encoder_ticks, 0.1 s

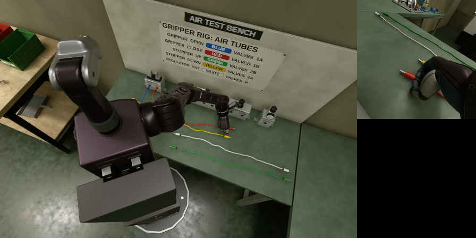R joints 46 21 125 56 -105 -58 138, 145 -540 -3, -8 -34 -94, -90 42 -8, 1, tips 14 29 90, 15 48 91, 5 36 62, -8 34 56, -17 33 50. Torso joints 865. Base. Camera -216 -97 1046, 44 -16 -89, -33 -95 1
2573,2289,3473,2684,857,1384,3617,1,14,29,90,15,48,91,5,36,62,-8,34,56,-17,33,50,865,0,0,2048

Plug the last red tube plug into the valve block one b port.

2571,2291,3474,2677,858,1384,3621,1,15,32,88,16,46,90,5,36,61,-8,34,55,-18,33,50,865,0,0,2048
